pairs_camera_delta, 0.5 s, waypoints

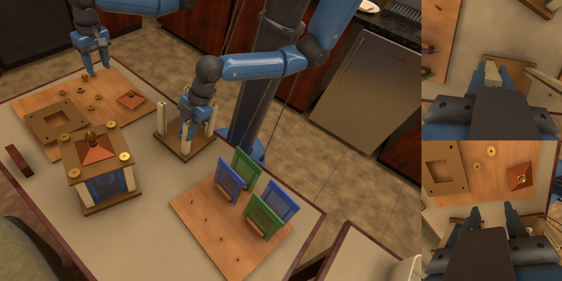R -360 -234 833, -13 62 77, 65 -53 54, 45. L -78 -22 829, -33 75 57, -74 -58 34, 26. Base. Camera 765, 13 -62 -77

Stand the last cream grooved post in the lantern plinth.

R: position x=+0 y=+0 z=+0 | L: position x=+0 y=+0 z=+0 grip=+18 | base forward=+0 left=+0 turn_left=+0.0
